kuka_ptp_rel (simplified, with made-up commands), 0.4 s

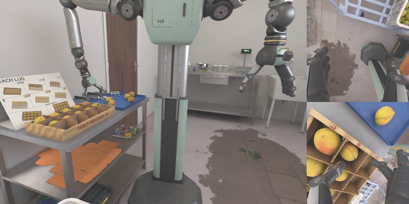R joints -24 104 -73 109 -1 7 -28, 15 -517 117, -16 23 -96, -49 82 28, 59, tips 0 -39 145, 23 89 139, 0 38 147, -23 90 139. L joints -44 131 17 120 -47 9 -125, 432 365 303, 0 0 -100, 0 -100 0, 126, tips 0 76 145, 23 -74 147, 0 -74 147, -23 -74 147. Torso joints 937. Base. Camera 1098 89 421, -95 -17 -27, -18 98 2

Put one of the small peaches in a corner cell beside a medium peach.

R: PTP_REL {A1 -1.02, A2 -1.45, A3 -9.03, A4 0.15, A5 12.93, A6 -0.64, A7 11.30}
R: GRIP(60.1)
R: SET_index({index_x 0.0, index_y 5.7, index_z -5.5})
R: SET_ring({ring_x 0.0, ring_y 4.4, ring_z -3.2})
L: PTP_REL {A1 -0.09, A2 -0.01, A3 -0.02, A4 -0.16, A5 0.05, A6 0.06, A7 -0.12}
